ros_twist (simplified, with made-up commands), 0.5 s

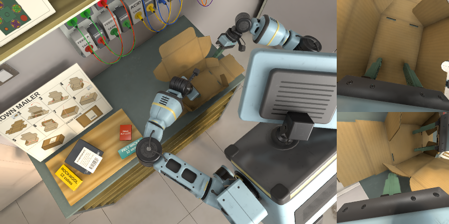R 599 -166 54, 2 63 -78, 2 78 63, 0. L 535 20 18, -1 -43 -90, -100 2 0, 59. Base. Camera 218 367 1165, 26 -15 -95, -61 -79 -4

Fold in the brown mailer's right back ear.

right_twist: {linear: {x: -0.051, y: 0.148, z: -0.036}, angular: {x: -0.66, y: 0.02, z: 0.00}}
right_gripper: {position: 0.000}
left_twist: {linear: {x: 0.000, y: 0.000, z: 0.000}, angular: {x: 0.00, y: 0.00, z: 0.00}}
left_gripper: {position: 0.059}
cmd_vel: {linear: {x: 0.000, y: 0.000}, angular: {z: 0.000}}
